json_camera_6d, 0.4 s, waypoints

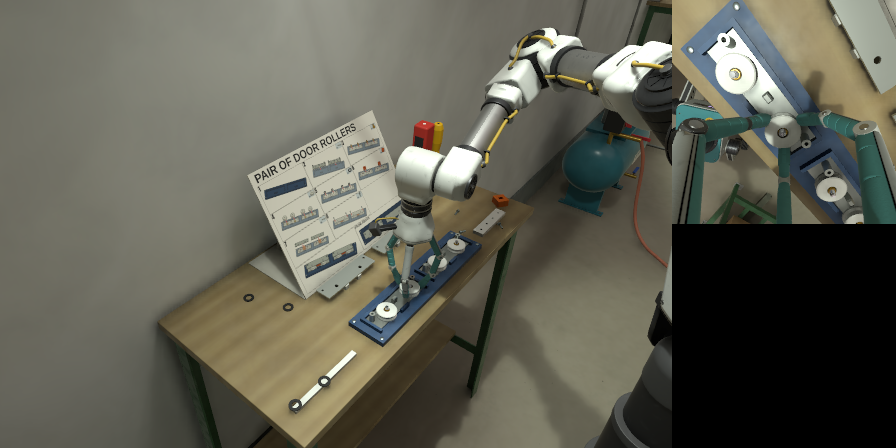R 157 135 1098, 1 80 60, 30 -57 76, 36, tips 0 -24 199, 20 12 199, -23 14 200. Base. Camera 801, -1 -80 -60
{"arm": {"position": [0.157, 0.135, 1.098], "rotation": [-0.953, -0.170, 0.251, 0.302, -0.572, 0.762], "gripper": 0.036, "thumb": [0.000, -0.024, 0.199], "index": [0.020, 0.012, 0.199], "middle": [-0.023, 0.014, 0.200]}, "base": [0.000, 0.000, 0.000]}

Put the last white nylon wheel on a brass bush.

{"arm": {"position": [0.158, 0.139, 1.100], "rotation": [-0.953, -0.172, 0.249, 0.302, -0.572, 0.762], "gripper": 0.022, "thumb": [0.000, -0.014, 0.196], "index": [0.006, 0.004, 0.195], "middle": [-0.008, 0.005, 0.195]}, "base": [0.000, 0.000, 0.000]}
